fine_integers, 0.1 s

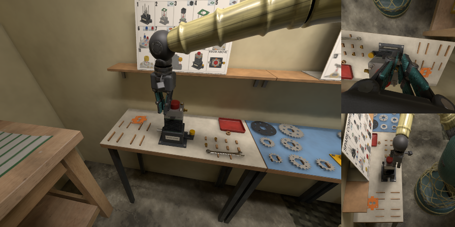R 595 38 220, 1 1 -100, 34 94 1, 12. Camera 139 2 509, 82 2 -57, 2 -100 0
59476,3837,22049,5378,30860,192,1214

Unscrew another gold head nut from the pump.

59407,3216,22031,1438,31310,213,32
